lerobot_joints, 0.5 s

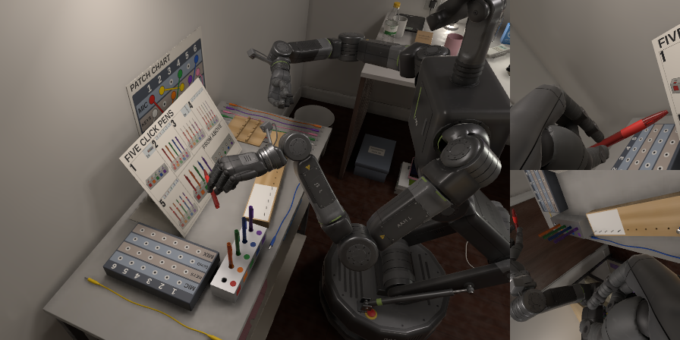R joints 78 46 -68 87 146 -66 85, 488 -61 1048, -37 87 32, 22 41 -88, 4, tips 15 33 124, 16 61 125, 6 43 75, -10 40 66, -21 39 60. L joints 48 21 -19 109 -17 -86 40, 625 302 1008, 54 27 -80, -68 -41 -60, 0, tips 15 -37 125, 16 -56 126, 6 -44 67, -10 -42 59, -22 -41 53. Torso joints 228. Base. Camera 441 916 1695, 10 -71 -70, -99 -14 0
{"right_j1.pos": 78.3, "right_j2.pos": 46.0, "right_j3.pos": -68.5, "right_j4.pos": 86.8, "right_j5.pos": 145.6, "right_j6.pos": -65.8, "right_j7.pos": 85.5, "right_grip.pos": 4, "right_thumb_x.pos": 14.8, "right_thumb_y.pos": 32.8, "right_thumb_z.pos": 124.3, "right_index_x.pos": 15.9, "right_index_y.pos": 60.5, "right_index_z.pos": 125.2, "right_middle_x.pos": 6.4, "right_middle_y.pos": 43.2, "right_middle_z.pos": 74.6, "right_ring_x.pos": -10.1, "right_ring_y.pos": 39.9, "right_ring_z.pos": 65.9, "right_little_x.pos": -21.0, "right_little_y.pos": 38.7, "right_little_z.pos": 59.7, "left_j1.pos": 47.7, "left_j2.pos": 21.1, "left_j3.pos": -18.7, "left_j4.pos": 108.9, "left_j5.pos": -17.2, "left_j6.pos": -86.2, "left_j7.pos": 39.8, "left_grip.pos": 0, "left_thumb_x.pos": 14.6, "left_thumb_y.pos": -37.3, "left_thumb_z.pos": 124.8, "left_index_x.pos": 16.0, "left_index_y.pos": -56.2, "left_index_z.pos": 125.9, "left_middle_x.pos": 6.4, "left_middle_y.pos": -43.8, "left_middle_z.pos": 66.7, "left_ring_x.pos": -10.4, "left_ring_y.pos": -41.8, "left_ring_z.pos": 58.8, "left_little_x.pos": -21.8, "left_little_y.pos": -41.0, "left_little_z.pos": 53.3, "t1.pos": 227.8, "forward.pos": 0.0, "left.pos": 0.0, "turn_left.pos": 0.0}

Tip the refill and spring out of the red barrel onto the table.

{"right_j1.pos": 78.4, "right_j2.pos": 46.0, "right_j3.pos": -68.5, "right_j4.pos": 86.8, "right_j5.pos": 145.6, "right_j6.pos": -65.8, "right_j7.pos": 85.5, "right_grip.pos": 4, "right_thumb_x.pos": 15.0, "right_thumb_y.pos": 33.0, "right_thumb_z.pos": 124.4, "right_index_x.pos": 15.9, "right_index_y.pos": 60.6, "right_index_z.pos": 125.2, "right_middle_x.pos": 6.4, "right_middle_y.pos": 43.1, "right_middle_z.pos": 74.6, "right_ring_x.pos": -10.2, "right_ring_y.pos": 39.9, "right_ring_z.pos": 65.7, "right_little_x.pos": -21.2, "right_little_y.pos": 39.5, "right_little_z.pos": 58.9, "left_j1.pos": 47.8, "left_j2.pos": 21.4, "left_j3.pos": -18.7, "left_j4.pos": 108.8, "left_j5.pos": -17.6, "left_j6.pos": -86.0, "left_j7.pos": 39.9, "left_grip.pos": 0, "left_thumb_x.pos": 16.6, "left_thumb_y.pos": -44.3, "left_thumb_z.pos": 122.8, "left_index_x.pos": 17.1, "left_index_y.pos": -49.2, "left_index_z.pos": 123.8, "left_middle_x.pos": 6.4, "left_middle_y.pos": -43.7, "left_middle_z.pos": 67.0, "left_ring_x.pos": -10.1, "left_ring_y.pos": -41.6, "left_ring_z.pos": 59.0, "left_little_x.pos": -21.4, "left_little_y.pos": -41.0, "left_little_z.pos": 53.2, "t1.pos": 227.3, "forward.pos": 0.0, "left.pos": 0.0, "turn_left.pos": 0.0}
